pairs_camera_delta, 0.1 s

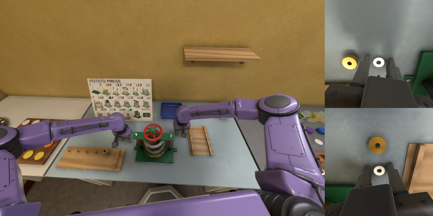R 116 166 729, 0 66 75, 99 -12 10, 36. L -231 203 696, 0 66 75, 97 19 -16, 36. Base. Head -6 49. Camera 669, 0 -66 -75

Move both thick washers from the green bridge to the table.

R: position x=+0 y=-1 z=-3 rotation rx=+0.1 ry=+0.0 rz=+0.0 | L: position x=+0 y=-5 z=-5 rotation rx=+0.0 ry=+1.0 rz=+1.1 | base forward=+0 left=+0 turn_left=+0.0 | head pan=+0.1 tilt=+0.0
